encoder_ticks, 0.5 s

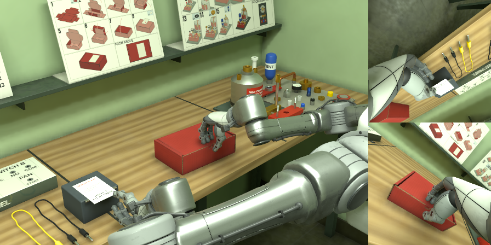R joints 60 22 -65 106 12 -94 80, 667 44 879, 25 0 -97, 97 2 25, 30, tips 15 28 134, 25 73 135, 6 74 135, -11 74 132. L joints 12 92 -50 133 0 -49 -83, 561 446 890, 100 10 0, 0 0 100, 22, tips 15 -31 134, 25 -70 135, 6 -70 135, -12 -71 132. Torso joints 631. Base. Camera -320 886 1573, 72 -54 -43, -61 -79 -2
2726,2296,1313,3249,2190,983,2961,30,15,28,134,25,73,135,6,74,135,-11,74,132,2190,3097,1483,3565,2043,1489,1109,22,15,-31,134,25,-70,135,6,-70,135,-12,-71,132,631,0,0,2048

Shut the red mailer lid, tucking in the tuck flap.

2724,2291,1320,3236,2214,986,2953,29,15,27,134,25,74,135,6,73,135,-11,74,132,2227,3052,1468,3519,2067,1495,1070,22,15,-31,134,25,-70,135,6,-69,135,-12,-71,132,631,0,0,2048
